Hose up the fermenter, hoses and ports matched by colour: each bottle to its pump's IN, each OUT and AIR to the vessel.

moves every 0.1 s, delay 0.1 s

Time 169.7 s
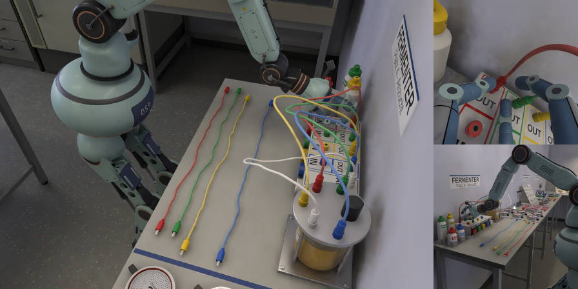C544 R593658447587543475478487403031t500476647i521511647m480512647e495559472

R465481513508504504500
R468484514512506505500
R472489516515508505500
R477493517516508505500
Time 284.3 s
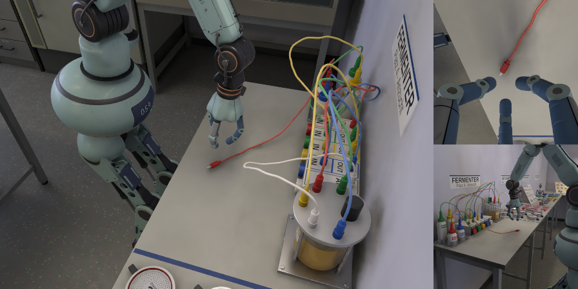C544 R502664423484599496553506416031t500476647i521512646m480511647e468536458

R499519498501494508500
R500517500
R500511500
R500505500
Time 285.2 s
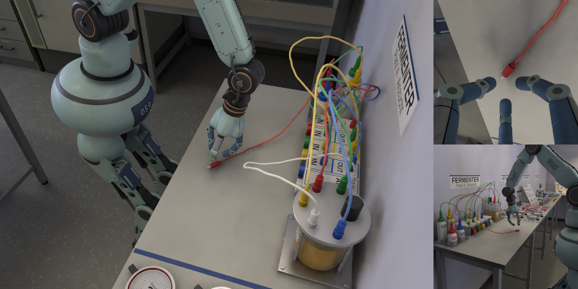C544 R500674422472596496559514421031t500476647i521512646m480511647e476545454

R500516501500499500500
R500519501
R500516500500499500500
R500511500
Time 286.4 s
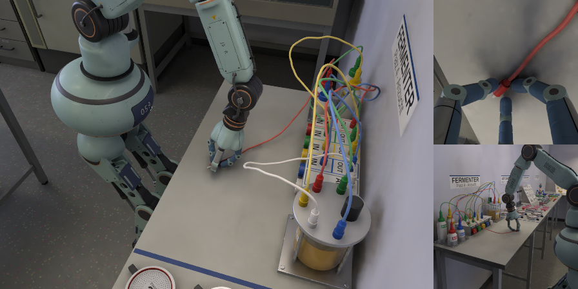C544 R501686422472596496560514421020t500481647i513508644m483510647e481552451

R498511500t500499500i507504504m504497500
hold
R498511500t500501500i506503504m501500500
Rt500508498i499500501m507498497
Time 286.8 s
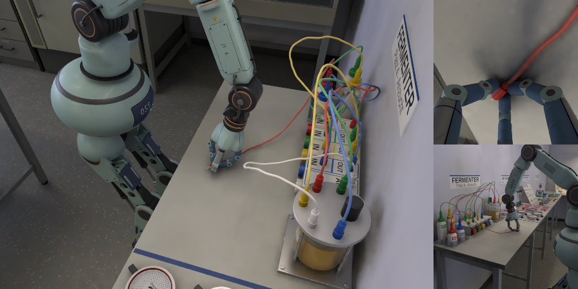C544 R501687422472596495560514421016t500481646i510506642m485506646e482553451

Rt500513495i493496498m514494493
Rt500516492i489493494m519491489
Rt500515493
Rm514491492
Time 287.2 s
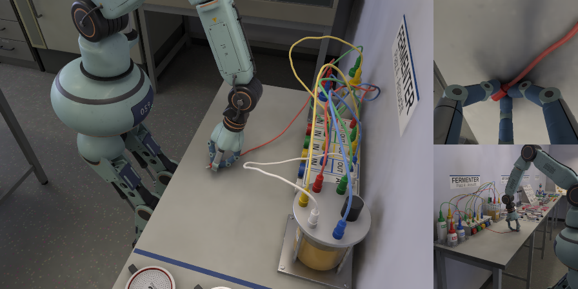C544 R500687422472596496560515422009t500483645i507507642m491507644e482553451

hold
hold
R500501499t500522489i483488488m521487485
R500492498t500528483i476484479m528482475
R500478498t500529482i476483478
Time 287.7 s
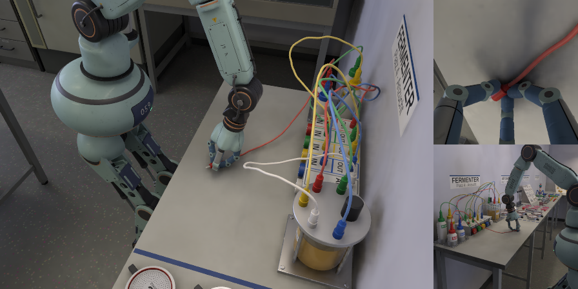C544 R500687422472596496560515422007t500484646i507507642m494507643e482553451

R500466500499500498500t500524486i481486484m520484482
R502464503496502493500t500521488i484488488m517486486
R507466504493504488500
R511470505493504485500
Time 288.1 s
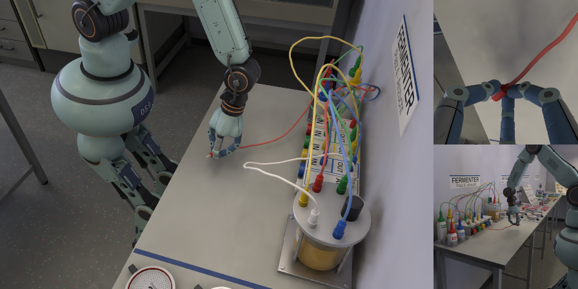C544 R501673422479597493559507420007t500484646i506507642m495507643e475544455

R515475507493504484500
R518479509494504484500
R520482510495503483500
R522484510496503482500
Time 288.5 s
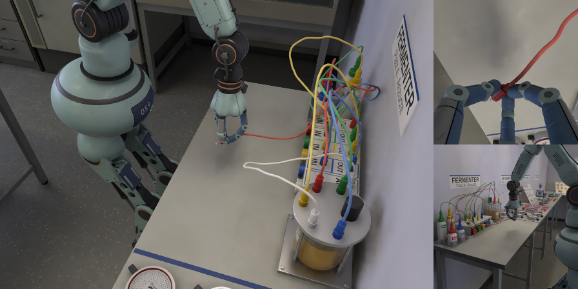C544 R509663425502599483554485417007t500484646i506507642m495507643e466532463

R523486511496503482500t500523487i482487486m519485484
R524487512497503482500t500521488i484488488m517486486
R525488513499503482500
R526490512500504482500
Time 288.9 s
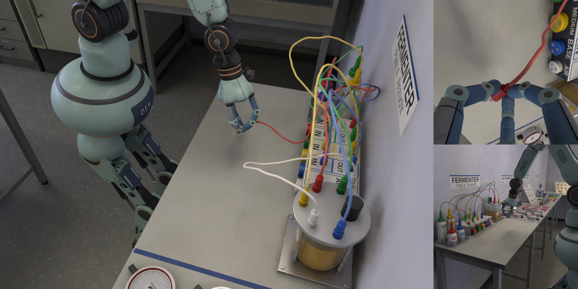C544 R520656430526594478543468416007t500484646i506507642m495507643e461527469

R526491512501504482500
R527492513502503482500t500524486i481486484m520484482
R528492514503502481500t500521489i484488488m517486486
R528493515504502481500t500523487i482487486m519485484
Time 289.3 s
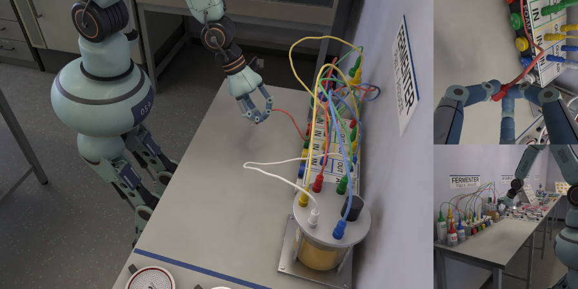C544 R532652435549584477529460413007t500484646i506507642m495507643e460526471

R528494514505503482500t500526485i479485483m522484481
R528495512506502483500t500528482i476483479m525482477
R529495512507501483500t500529481i475483478m526481475
R529496512508501483500
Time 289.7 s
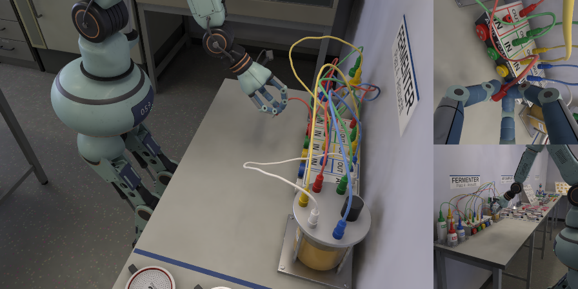C544 R545649440569570481515461409006t500484646i506506641m495507643e464528471

R529497511508501483500
R530499510508501483500
R531500510509501483500
R531502510509500483500
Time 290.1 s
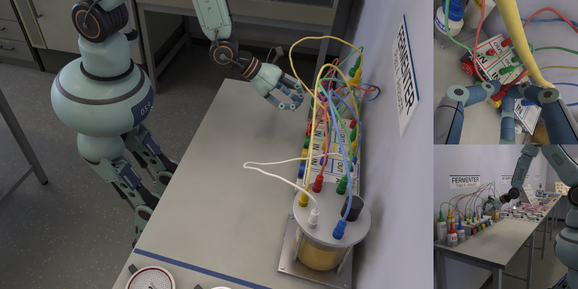C544 R558647445584553487504470405006t500484646i506506641m495507643e471534469

R531504509509500484500
R532508507510499485500
R531511505509499485500
R529515503507499487500
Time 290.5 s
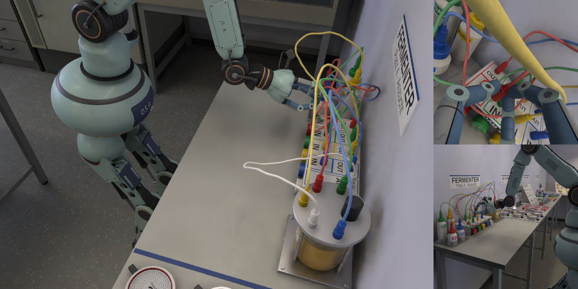C544 R573649449594534494499483401006t500484646i506506641m495507643e483545466

R525518502505499491500
R519516501503499495500
R513512500t500527483i478484481m524482478
R506507499t500522488i484487488m518486486
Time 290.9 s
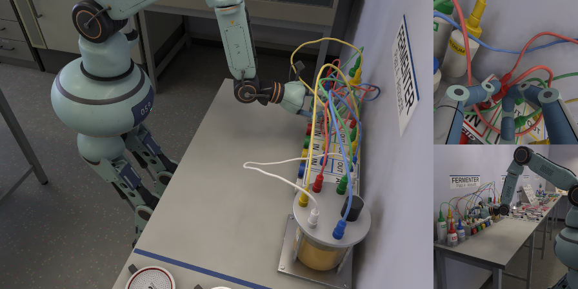C544 R583655450597523497499490400006t500484646i506506641m495507643e492559463

Rt500521488i484488488m517486486
R500500500
Rt500522488
hold
R500501500498500501500
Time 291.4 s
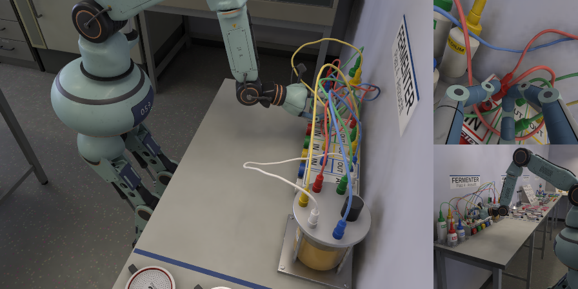C544 R584656450597523497499490401007t500484646i506507642m495507643e493561463

R500502501496499501500
R500505501496499501500
R500509501497499501500
R500511500499500501500
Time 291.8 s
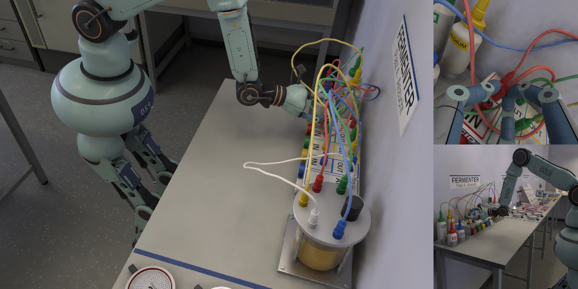C544 R584658450597524496500485401007t500484646i506507642m495507643e494562463

R501511500
R500508500
Rt500525486i480486484m521484482
Rt500527483i477484480m523482478
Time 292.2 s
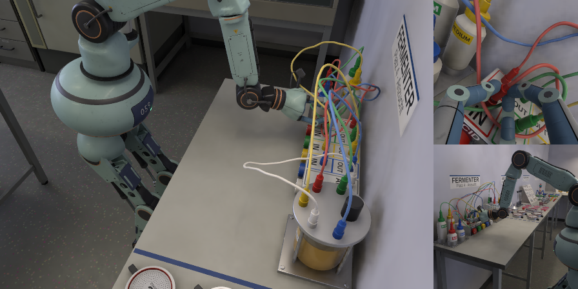C544 R584661450597525496500485401007t500484646i507507642m495507643e495565463

Rt500530481i474482477m526481475
R500503500501500501500t500532478i472481474m528479471
R501506499501500502500t500533477i471480472m529479469
R501510499501500502500t500534476i470480471m529478468
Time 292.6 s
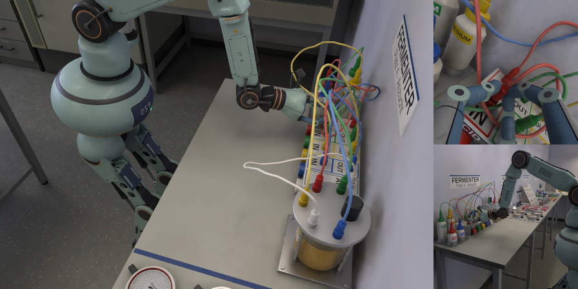C544 R584661450597525496500486401006t500485646i507507642m496507643e495565463

R500513499
R499514499502500502500
R499514499
R500510499
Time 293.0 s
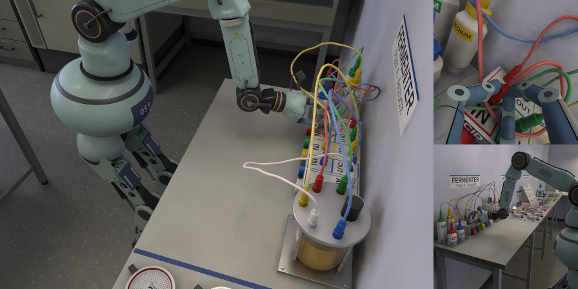C544 R584663450597525497500488401006t500485646i507506642m497507642e496566462

hold
R500510499
R500509499
R500506499
R500502499
R500499499
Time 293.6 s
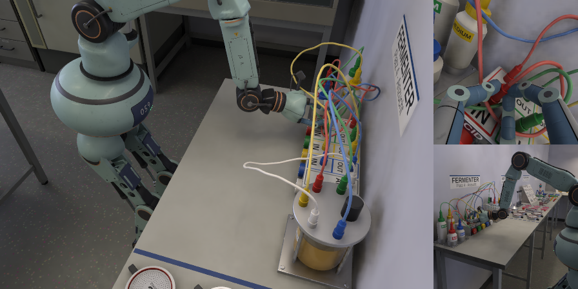C544 R584663450597525497500488401006t500484646i507506642m496507642e496566462

R500497499
R500497499
Rt500531479i473482475m527480473
Rt500534476i471481471m529479468
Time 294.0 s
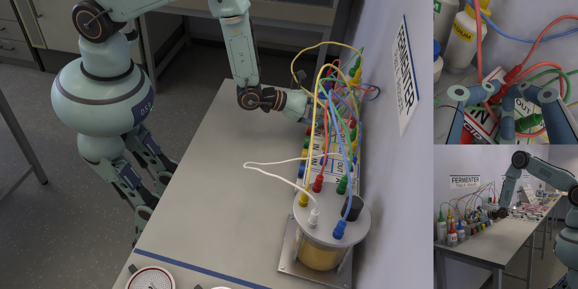C544 R584663450596527497501488401005t500484646i506506642m496507643e495565462

hold
R500500500
hold
hold
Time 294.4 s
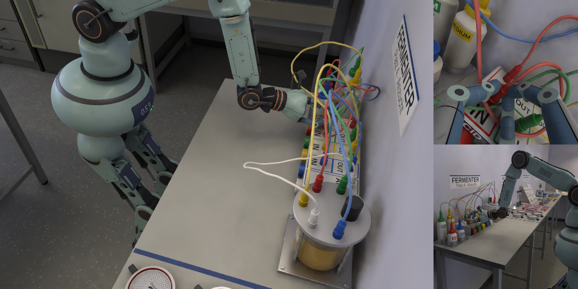C544 R584663450596527497500488401006t500484646i506506642m495507643e495565462

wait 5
Rm530479468
Rt500529480i475483477m525482474
Rt500512492i492493493m508492492
Rt500492499i514505503m486505502
Rt500486501i520509505m479509504
Rt500485501i524510505m476510504
Ri516507503m484507503
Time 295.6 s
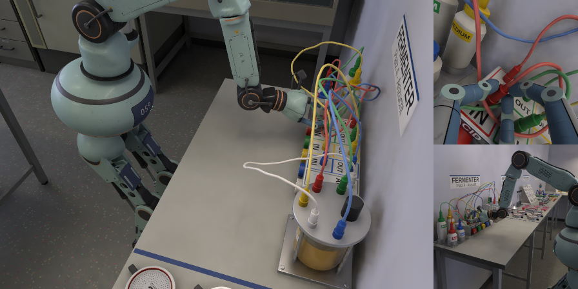C544 R584662450596527497500488401021t500478645i514509643m487510644e495565462

Rt500496500i505503501m488505501
Rm489504502
Rt500501500i498499500m496500501
Rt500506498i492495497m505496498
R494500499t500512496i485492494m513492495
